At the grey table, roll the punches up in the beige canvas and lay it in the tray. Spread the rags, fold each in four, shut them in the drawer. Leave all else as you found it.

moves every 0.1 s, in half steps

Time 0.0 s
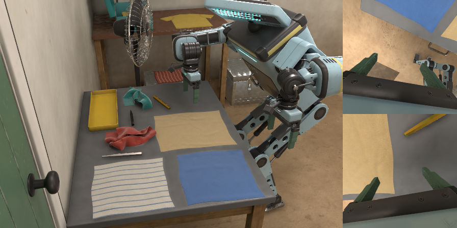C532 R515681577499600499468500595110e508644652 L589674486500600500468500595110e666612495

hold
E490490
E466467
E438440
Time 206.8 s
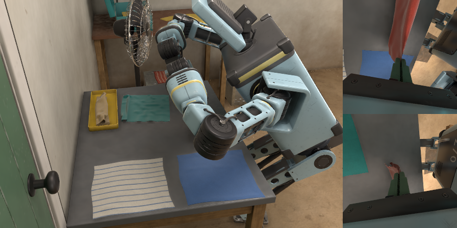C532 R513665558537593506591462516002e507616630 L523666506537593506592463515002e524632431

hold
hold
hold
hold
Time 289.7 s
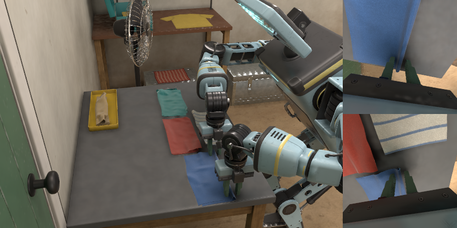C532 R534696493501600491599500517023e537631575 L543698444500600501599500517028e608640402

R500498500500500500496
L500500500500500500496
R500500500500500500496
L500500498500500500496
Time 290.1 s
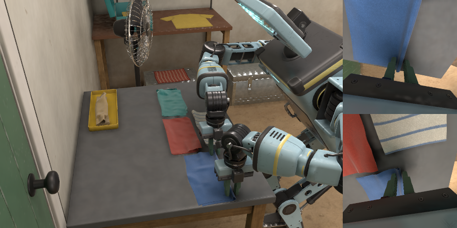C532 R534696493501600491599500517015e537631575 L543698444501600500598499517020e607639403

R500500500500500500496
L500500500500500500496
R500500500500500500497
L500500500500500500497
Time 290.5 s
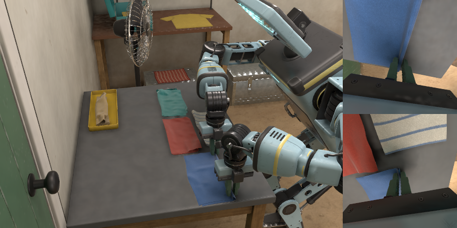C532 R534696493501600491599500517007e537631575 L543698444501600500598499517012e607640403

R500500500500500500497
L500500500500500500497
hold
L500502500500500500497
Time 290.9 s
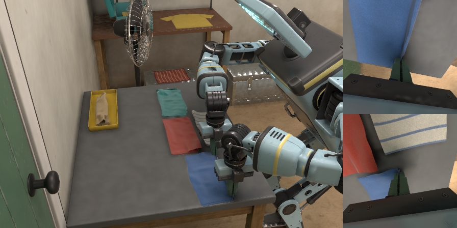C532 R534696493501600491599500517002e537631575 L543698444501600500598499517003e607639403

hold
R500502500 L500500500500502500500
R500502500500500498500 L500500500500502502505
hold
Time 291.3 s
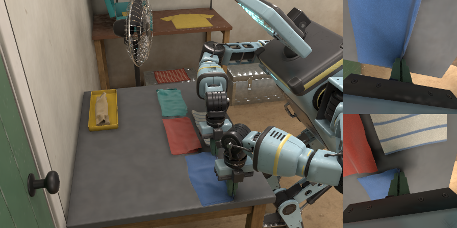C532 R534696493501600491599500517002e537632575 L543698444500600500599500516002e608640402

hold
hold
hold
R498480500498500500500 L500480500
R494460501494500499500 L498460500
